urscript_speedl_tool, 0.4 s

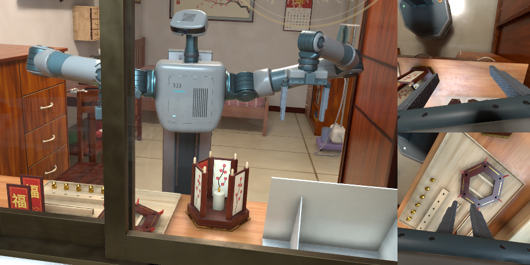R -257 443 1214, 0 100 0, 33 0 -95, 32. L 375 333 1378, 0 100 0, 100 0 5, 128. Base. Camera 655, 1 28 96, 100 -4 0

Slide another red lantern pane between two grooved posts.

speedl(in_tool([-0.282, -0.007, 0.030, -0.01, 0.01, 0.59]), a=5) # right
rq_move(192) # right
speedl(in_tool([0.000, -0.001, 0.000, 0.00, 0.00, 0.00]), a=5) # left
rq_move(0) # left
set_base([0.000, 0.000, 0.000])
